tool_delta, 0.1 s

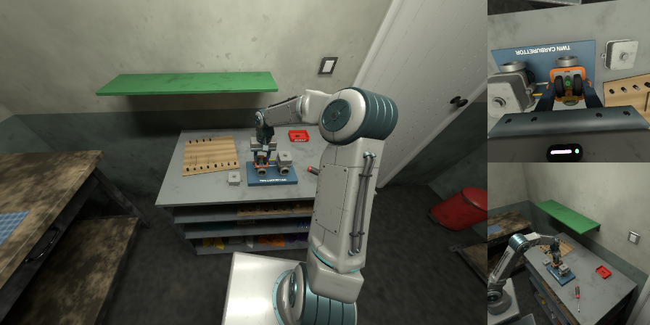R 85 552 553, 0 100 0, -100 0 -5, 46. Camera 672, 0 72 69, 100 0 0

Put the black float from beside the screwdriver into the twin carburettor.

R500500500500500500497
